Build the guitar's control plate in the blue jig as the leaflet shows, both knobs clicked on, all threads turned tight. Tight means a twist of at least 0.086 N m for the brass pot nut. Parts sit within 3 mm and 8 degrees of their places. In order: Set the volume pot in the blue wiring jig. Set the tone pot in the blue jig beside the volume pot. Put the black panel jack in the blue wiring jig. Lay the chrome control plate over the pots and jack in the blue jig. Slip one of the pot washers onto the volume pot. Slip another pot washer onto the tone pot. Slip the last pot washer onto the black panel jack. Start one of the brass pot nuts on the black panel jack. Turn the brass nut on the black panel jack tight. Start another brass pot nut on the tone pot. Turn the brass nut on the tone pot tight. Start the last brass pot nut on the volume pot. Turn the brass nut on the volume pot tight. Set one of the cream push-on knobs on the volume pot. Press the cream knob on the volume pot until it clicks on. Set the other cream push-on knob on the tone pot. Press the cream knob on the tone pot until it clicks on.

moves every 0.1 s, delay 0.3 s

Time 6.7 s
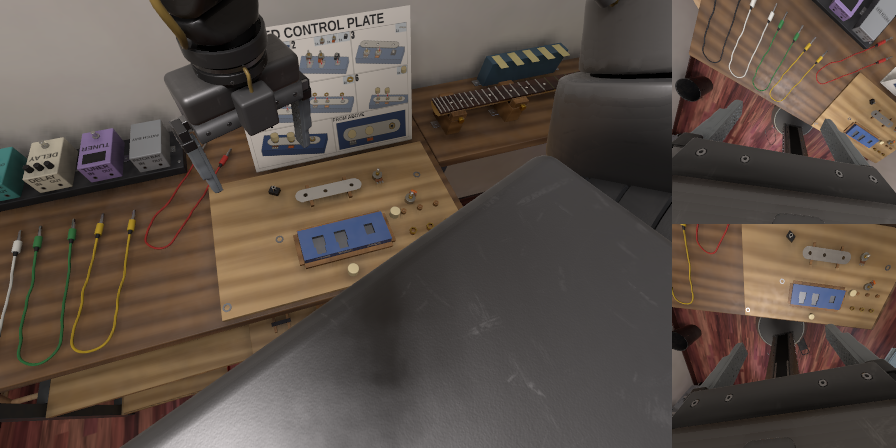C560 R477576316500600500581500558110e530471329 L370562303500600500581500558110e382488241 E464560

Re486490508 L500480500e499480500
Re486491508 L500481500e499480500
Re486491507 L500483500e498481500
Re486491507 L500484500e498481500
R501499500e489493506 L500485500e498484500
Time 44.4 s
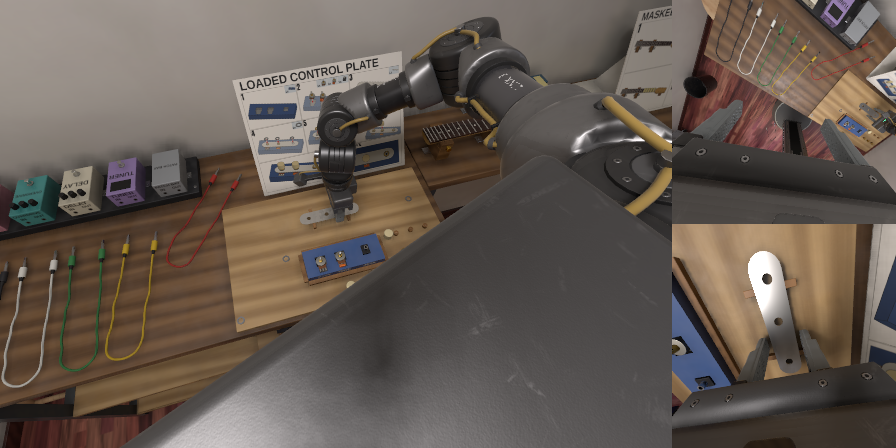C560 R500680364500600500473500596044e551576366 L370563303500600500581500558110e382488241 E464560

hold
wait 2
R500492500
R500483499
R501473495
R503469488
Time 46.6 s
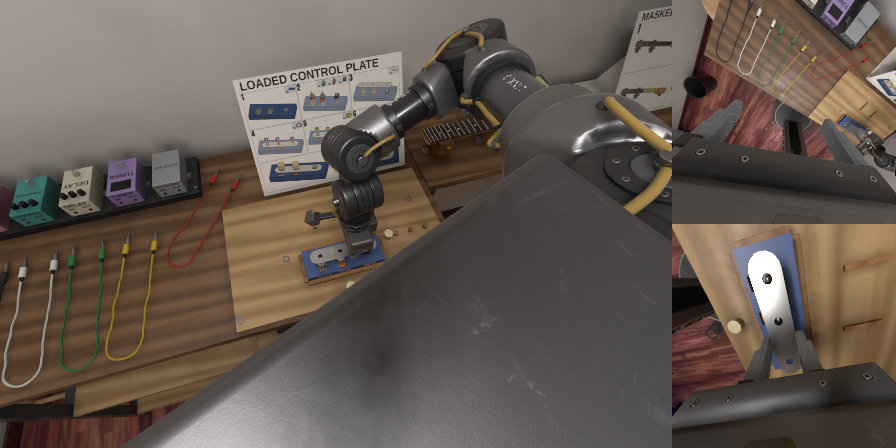C560 R509669332500600500473500596033e553577366 L370564303500600500581500558110e381488241 E464560

R500504500
R500508500
R501509500
R500507499
R500505499
R499503499
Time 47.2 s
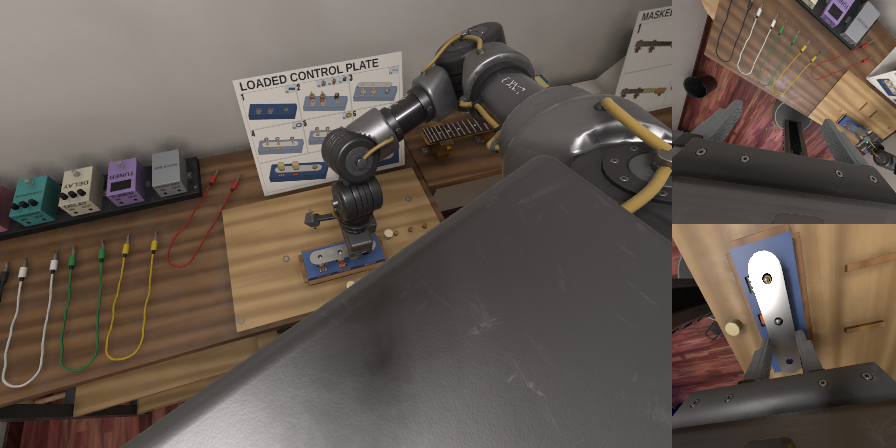C560 R509672332500600500473500596033e553578366 L370564303500600500581500558110e381488241 E464560

R500501499
R501500499
R501501500
R501501501
R500501501
R499502501
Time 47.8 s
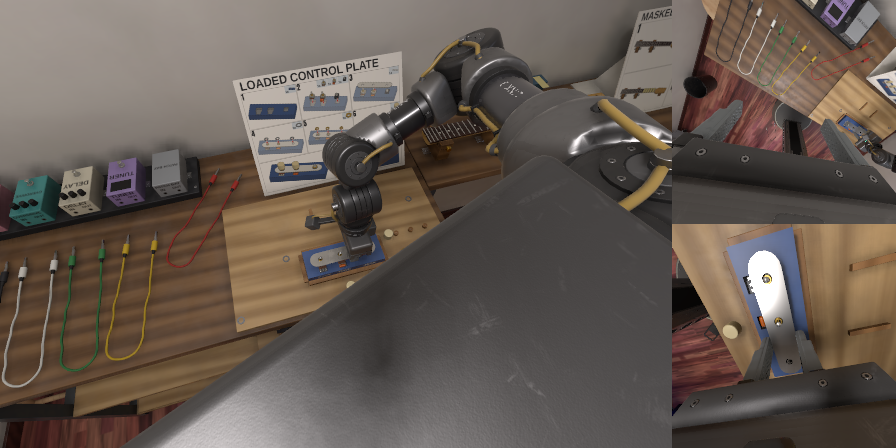C560 R509674332500600500473500596033e554579365 L370564303500600500581500558110e382488241 E464560

R499502500
R500502499
hold
R501502499
hold
R500503500
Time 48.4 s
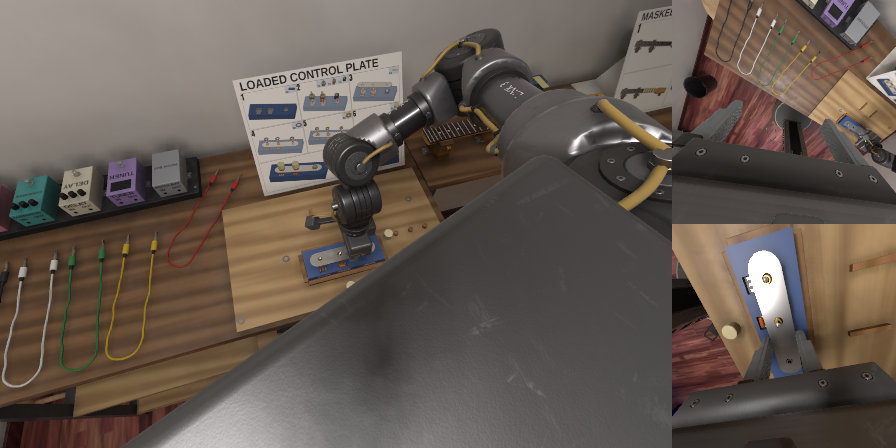C560 R508674332499600500473500596033e554580365 L370564303500600500581500558110e381488241 E464560

hold
hold
hold
hold
hold
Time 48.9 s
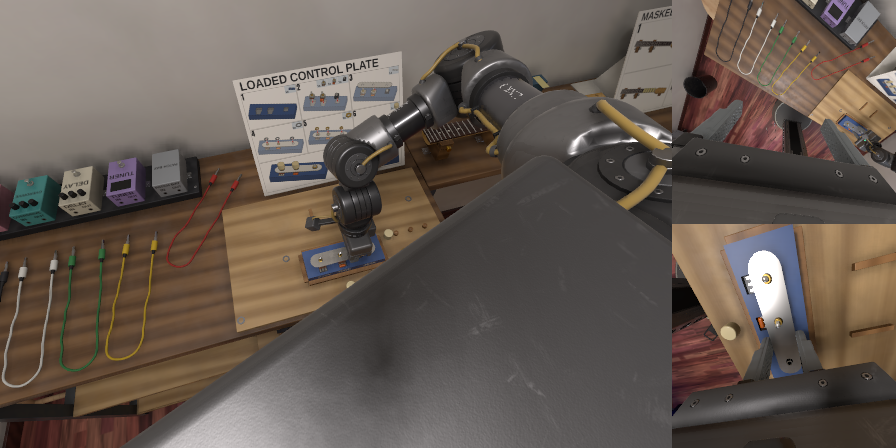C560 R509675332500600500473500596033e554580365 L370564303500600500581500558110e382488241 E464560

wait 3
R500501500
R500502500
hold
R500501500500500500510
R500500500500500500508
R500500499
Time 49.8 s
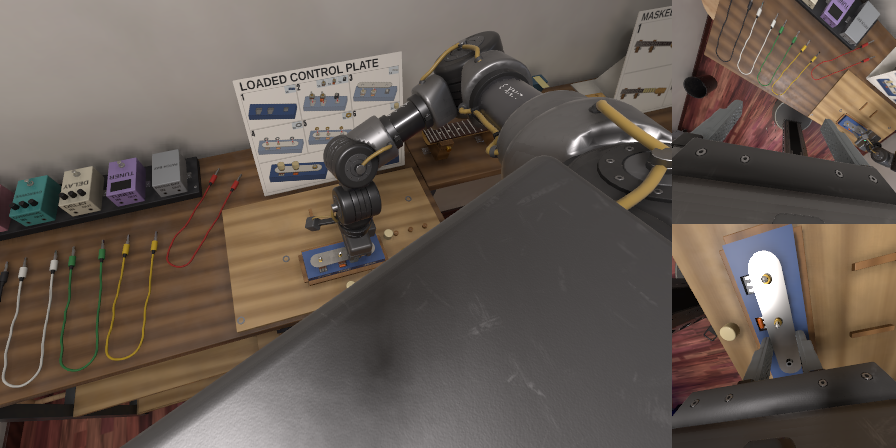C560 R509675332500600500473500596033e554581365 L370564303500600500581500558110e381488241 E464560

hold
hold
hold
R500490500e496491503
R497481500500500500482
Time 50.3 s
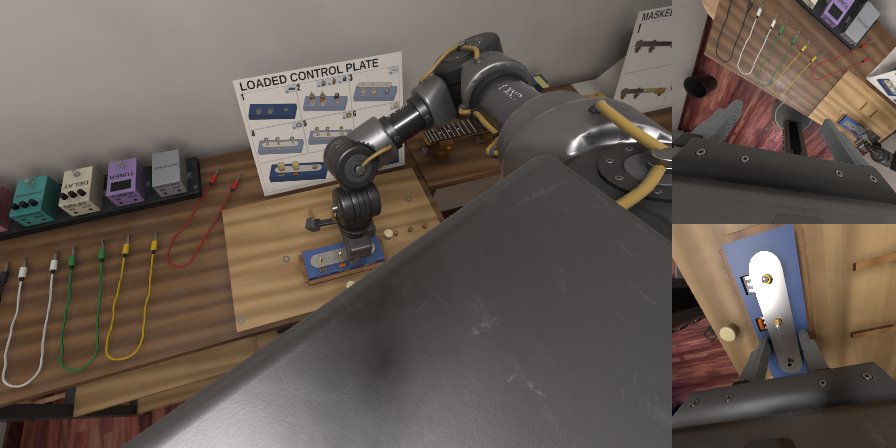C560 R509676332500600500473500596041e554581365 L370564303500600500581500558110e382488241 E464560

R481479500
R464484498
R450491498e443487499
R445498498e440488495
R442501498e444494491
R446503497
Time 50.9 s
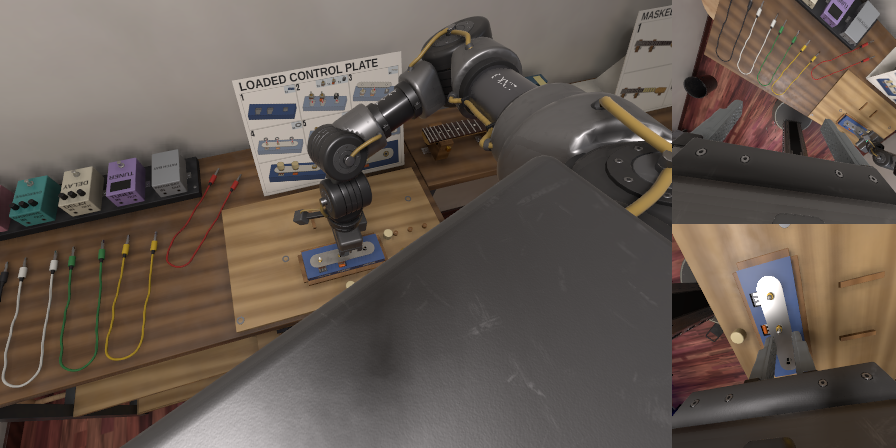C560 R500668332499600500473500596023e545576367 L370563303500600500581500558110e381488241 E464560

R455510498
R467518499
R483521500
R495516500
R500510500
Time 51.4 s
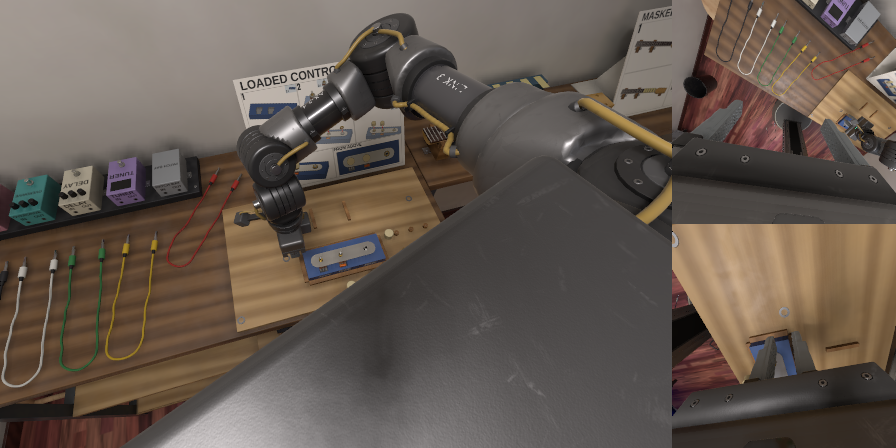C560 R473669331500600500473500596023e518574362 L370563303500600500581500558110e382488241 E464560

hold
hold
hold
hold
hold
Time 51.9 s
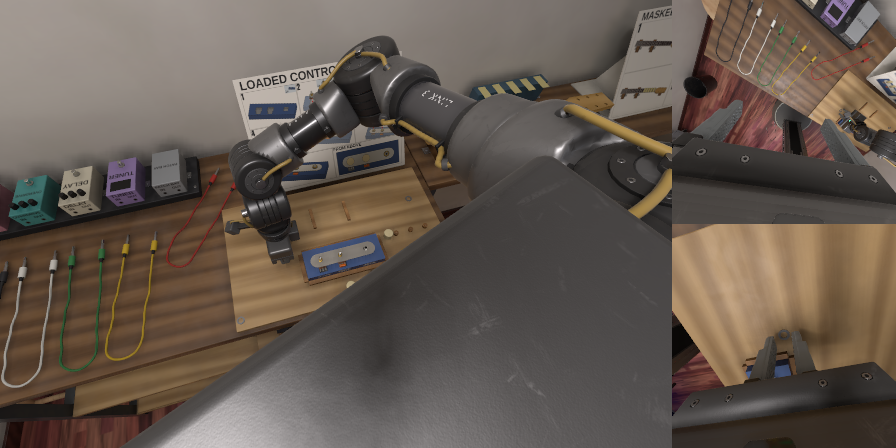C560 R468676331500600500473500596023e514579358 L370563303500600500581500558110e382488241 E464560

hold
R501506500
R501512500
R501513500
R500510500
R500506500
hold
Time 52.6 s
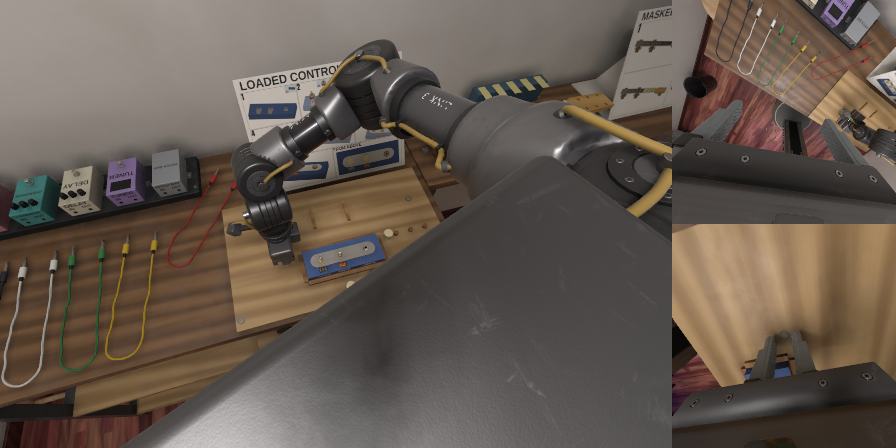C560 R468680331500600500473500596023e515581358 L370563303500600500581500558110e382488241 E464560

hold
R500501500500500500491
hold
hold
hold
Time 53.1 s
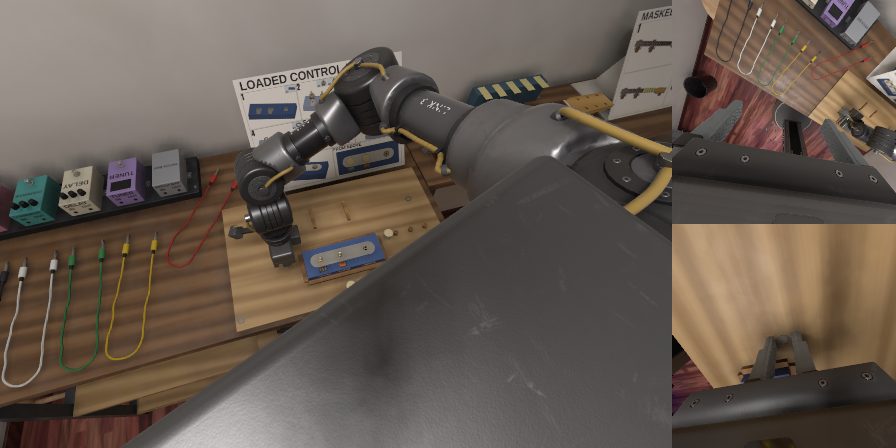C560 R468681331500600500473500596023e514582357 L370563303500600500581500558110e382488241 E464560

hold
hold
R500501500500500500504
hold
hold
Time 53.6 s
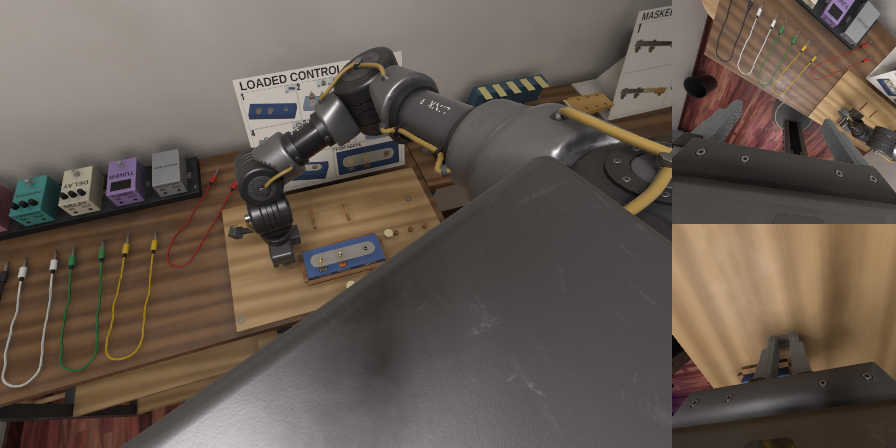C560 R468681331500600500473500596016e514582357 L370563303500600500581500558110e382488241 E464560

R501501500500500500496
hold
R501500500
hold
R500499500
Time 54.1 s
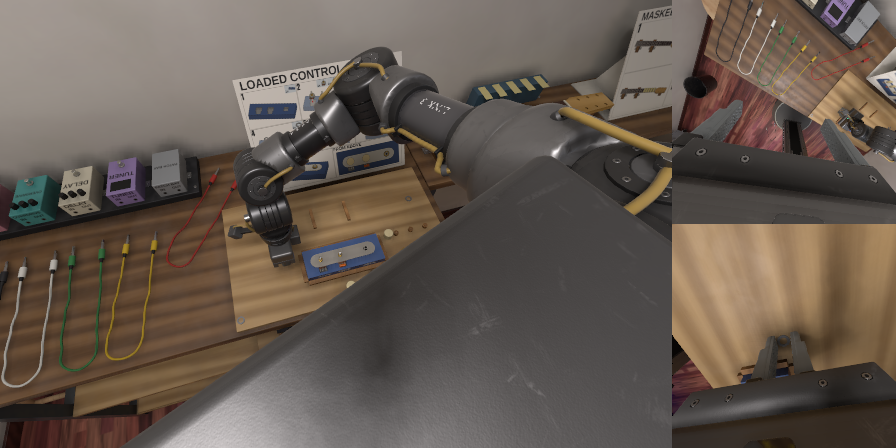C560 R468681331500600500473500596019e514582357 L370563303500600500581500558110e382488241 E464560

R500495500
R500488500
R500485500
R500486499
R500491500
R500495500
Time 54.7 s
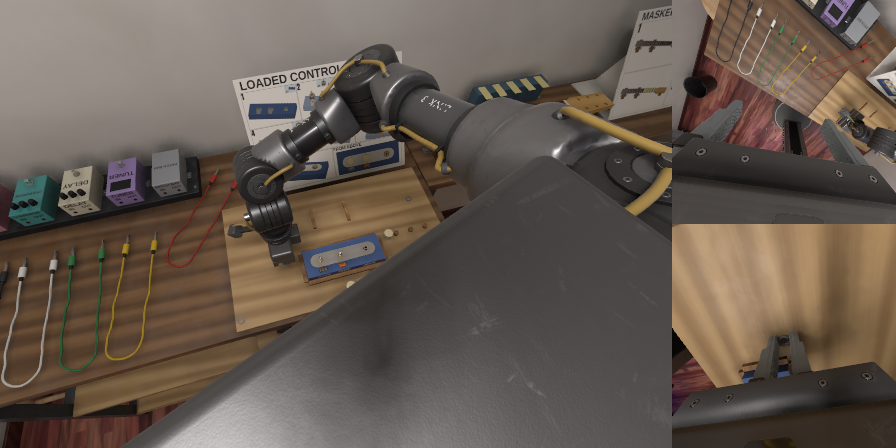C560 R468679331500600500473500596016e515581358 L370563303500600500581500558110e382488241 E464560

hold
hold
hold
hold
hold
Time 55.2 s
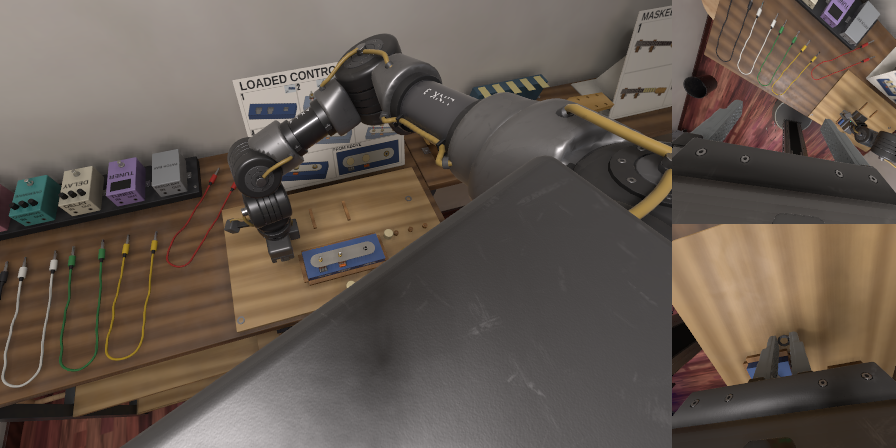C560 R468675331500600500473500596016e515578359 L370563303500600500581500558110e382488241 E464560

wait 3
R501490500
R505481499e502484506
R521480496
R539485493
R547491492
R544495493
R529504495
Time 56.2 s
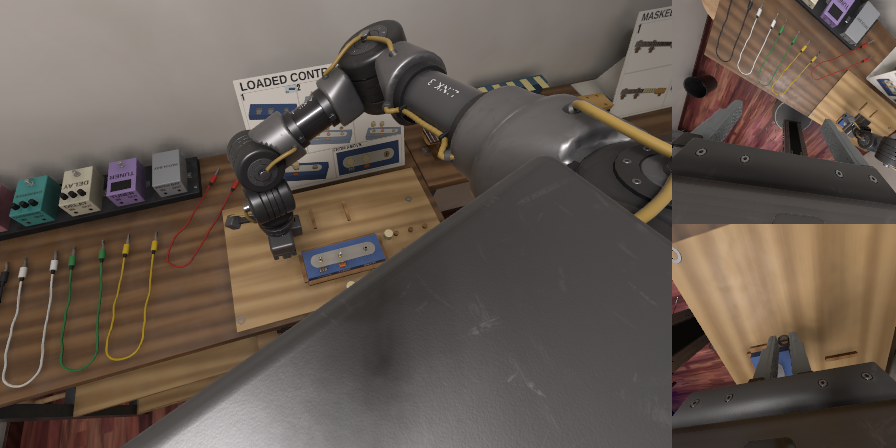C560 R472669330500600500473500596016e517574361 L370564303500600500581500558110e382488241 E464560

R513510498
R503508499
hold
hold
hold
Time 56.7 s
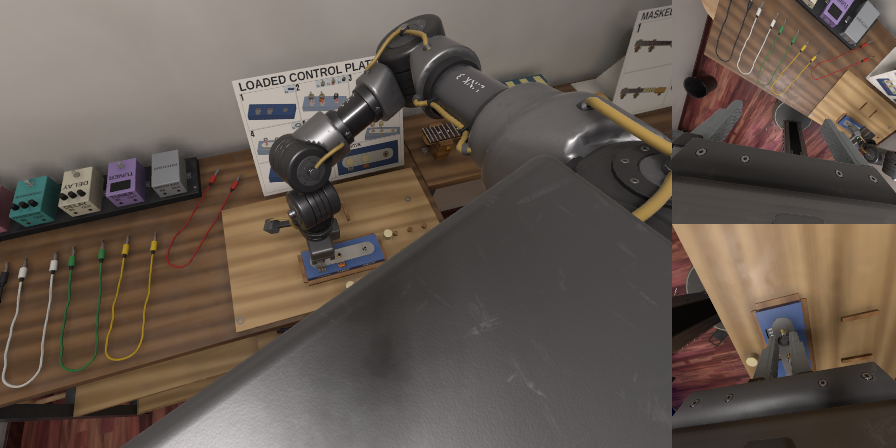C560 R490669327500600500473500596016e530576365 L370564303500600500581500558110e381488241 E464560

hold
hold
hold
hold
hold
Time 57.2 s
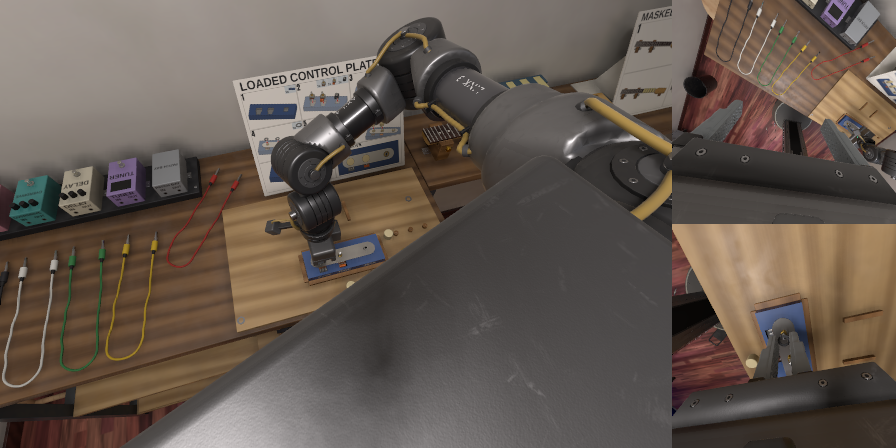C560 R490669327500600500473500596016e530576365 L370564303500600500581500558110e381488241 E464560

hold
R500502500499500502500
R500503500499500504500
R501505500499500504500
R501506500499500504500
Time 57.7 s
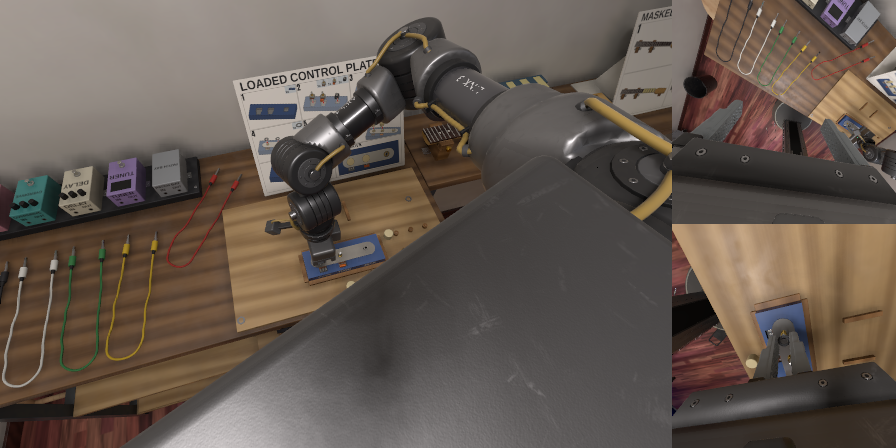C560 R490669327500600500473500596016e532576365 L370564303500600500581500558110e382488241 E464560

R501507500498500505500
R501507500499500505500
R501506500499500505500
R500503500499500504500
R500501500499500503500
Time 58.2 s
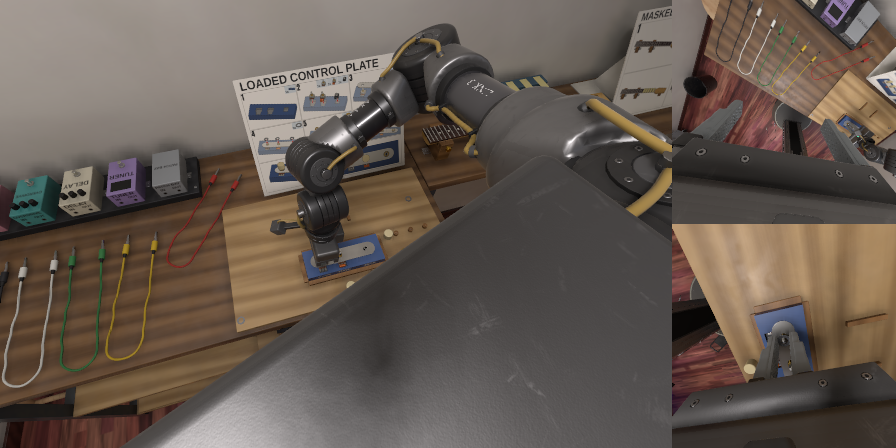C560 R490672327492600498473500596016e538578365 L370564303500600500581500558110e382488241 E464560

R500501500
R499501499
R499501499
R499501499500500499500
R499500500501500498500
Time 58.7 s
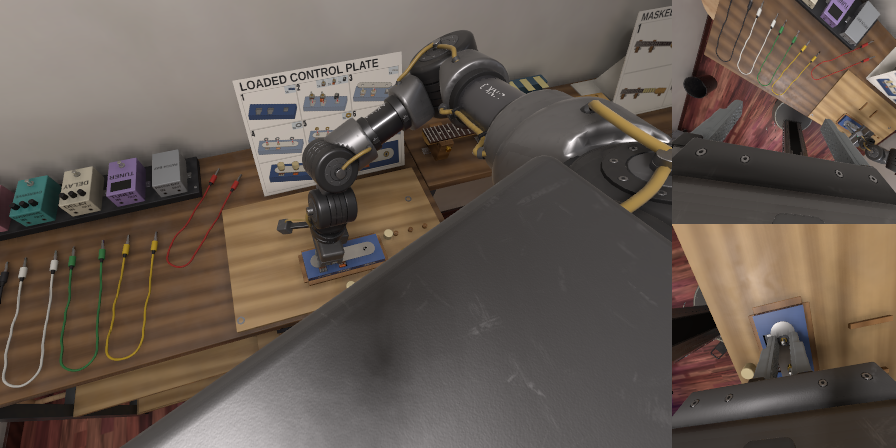C560 R490674327486599496473500596016e544580365 L370564303500600500581500558110e381488241 E464560

R499500500501500497500
R499500500501501496505
R500500500501500497500
hold
hold
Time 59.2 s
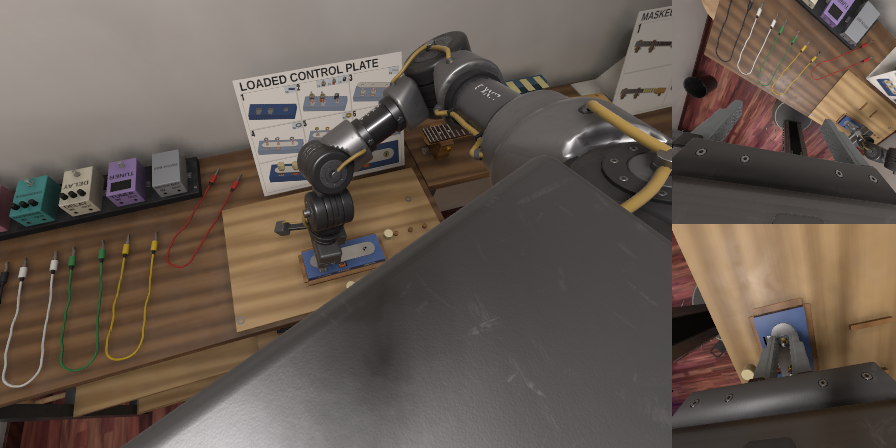C560 R490674327490599497473500596016e540580365 L370564303500600500581500558110e381488241 E464560

hold
hold
hold
hold
hold
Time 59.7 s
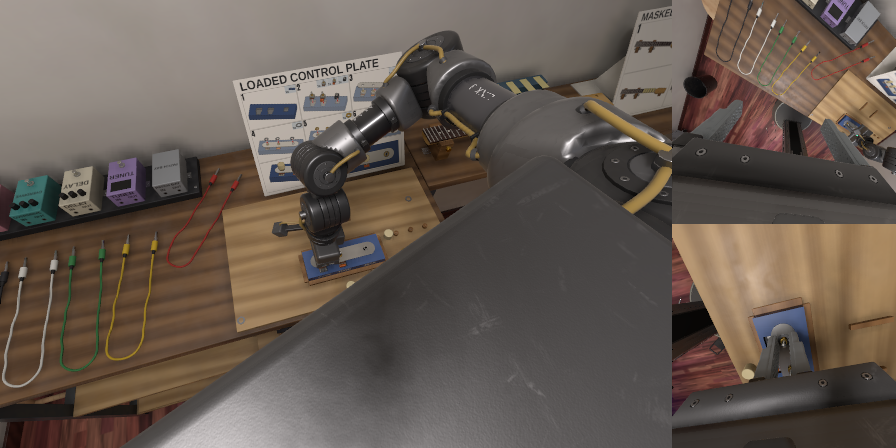C560 R490674327491600498473500596015e539580364 L370564303500600500581500558110e381488241 E464560

R500500500
hold
hold
R501492500501500495500
R500484498502500491503
R487482490502500493500e459487496
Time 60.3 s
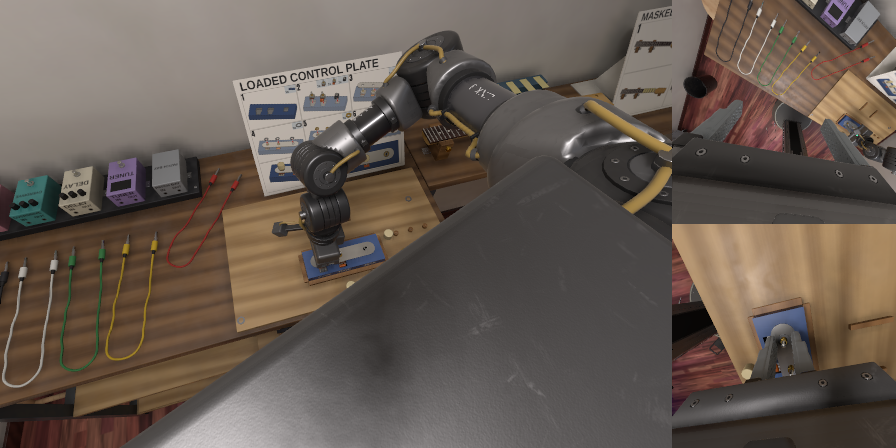C560 R490674327491600498473500596021e539580364 L370564303500600500581500558110e381488241 E464560

R473486479e450485492
R464492472e444487486
R461497470e447495481
R461500470e453503477
R461501469e452498474
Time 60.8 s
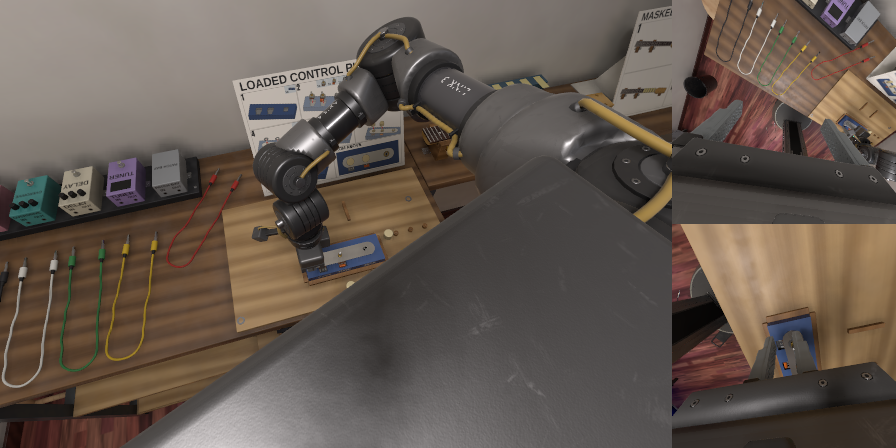C560 R483668321500600500473500596024e523575363 L370564303500600500581500558110e381488241 E464560

R461501470e452493471
R459501469e456496469
R460501469e462501468
R462503470
R471511478
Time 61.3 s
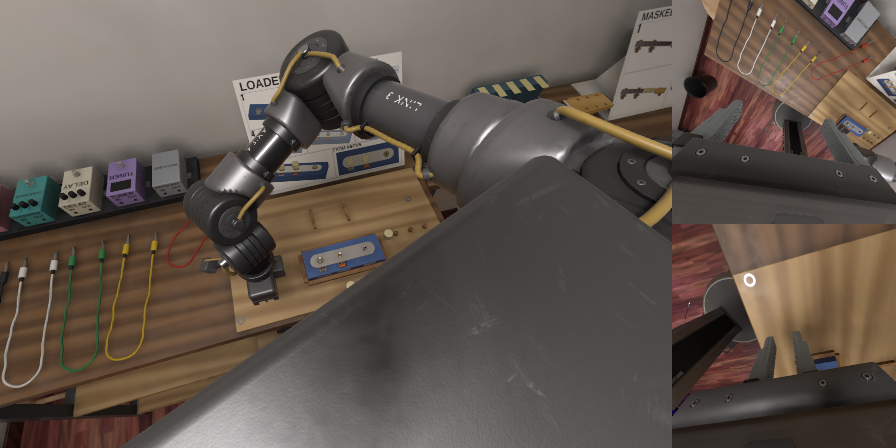C560 R460668304500600500473500596024e492572347 L370564303500600500581500558110e381488241 E464560

R482520486
R492520494
R498514499e502514495
R500507501e504510499
R501503500e502505500
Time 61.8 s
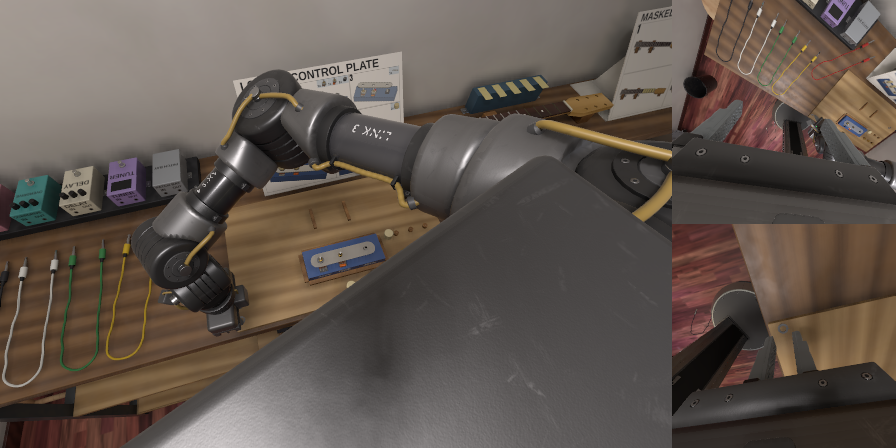C560 R446674294501600500473500596024e481576335 L370564303500600500581500558110e382488241 E464560

hold
hold
hold
hold
R500506500
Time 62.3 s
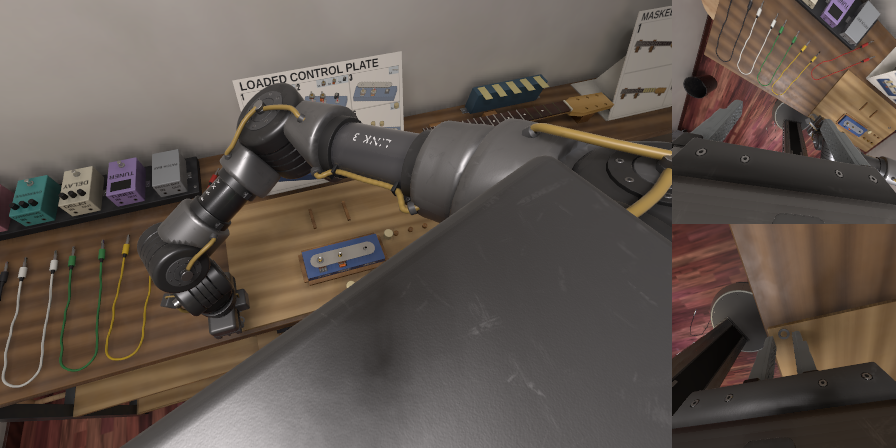C560 R446677293500600500473500596024e482580334 L370564303500600500581500558110e382488241 E464560

R500512500
R500513500
R500510499
R500506500
hold
R501501500500500500490
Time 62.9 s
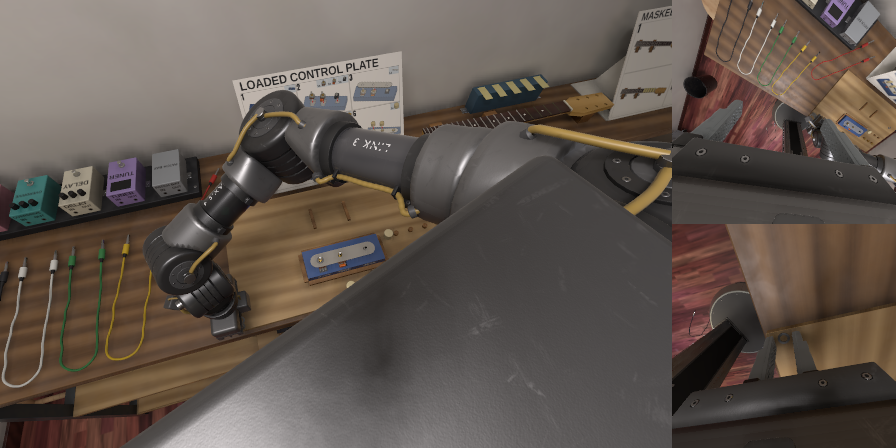C560 R446681293500600500473500596024e482583332 L370564303500600500581500558110e382488241 E464560

hold
hold
hold
hold
hold
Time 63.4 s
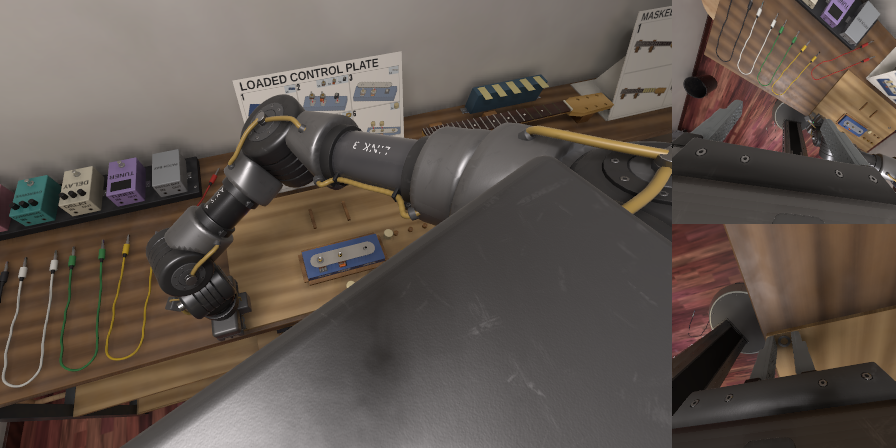C560 R446682293500600500473500596015e482584332 L370564303500600500581500558110e382488241 E464560

R500501500500500500504
hold
R500501501500500500497
hold
R500501501
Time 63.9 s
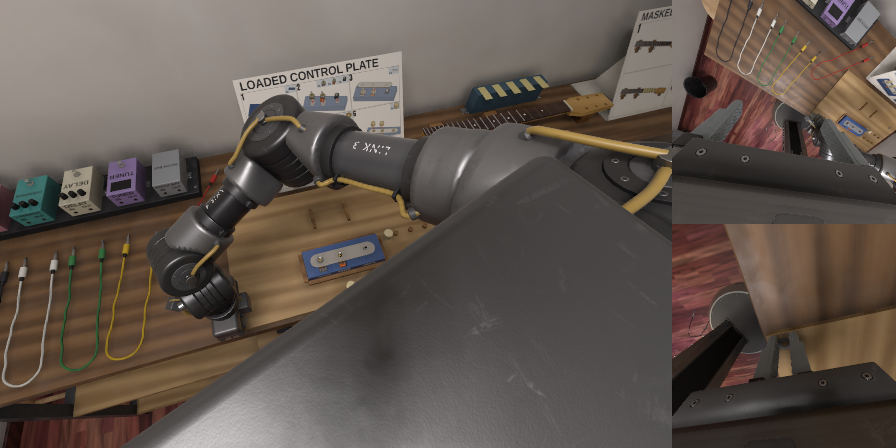C560 R446682293500600500473500596020e482584332 L370564303500600500581500558110e381488241 E464560

hold
R501500500
R501499500
R501495500
R500489500
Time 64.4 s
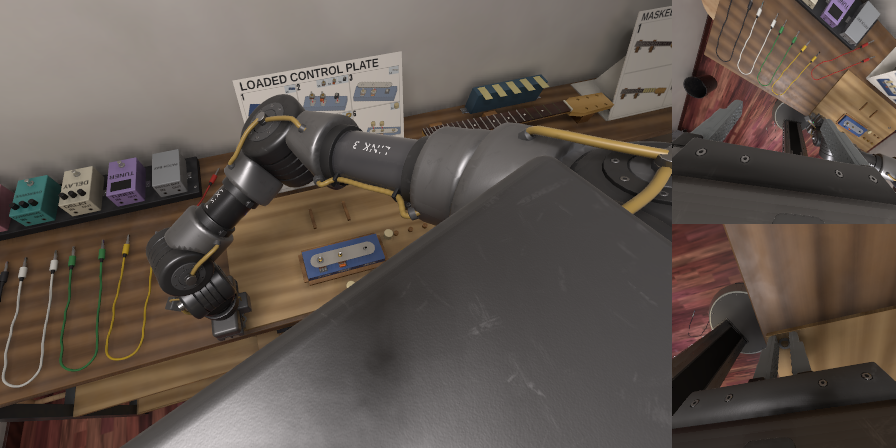C560 R446682293500600500473500596016e482584333 L370564303500600500581500558110e382488241 E464560

R500486500
R500486500
R500490500
R500495500
hold
